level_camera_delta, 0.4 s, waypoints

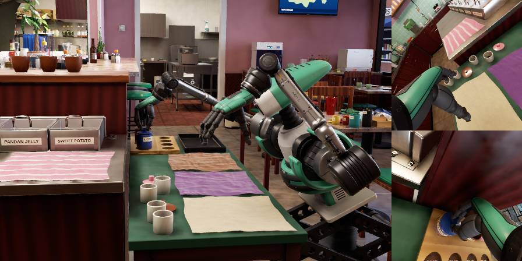R -207 328 1822, 1 100 -2, -99 1 14, 7, tips 14 32 124, 25 55 126, 6 53 125, -10 43 56, -22 42 51. L 83 237 1158, -1 100 0, 99 1 13, 96, tips 15 12 123, 21 -106 124, 4 -106 125, -13 -107 122, -28 -104 102. Base. Camera 432, 0 18 98, 100 -2 0

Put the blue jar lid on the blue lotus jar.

R500507500500500500493t502514495i497491496m500495498r500499501l500500500 L500500500 B500500500
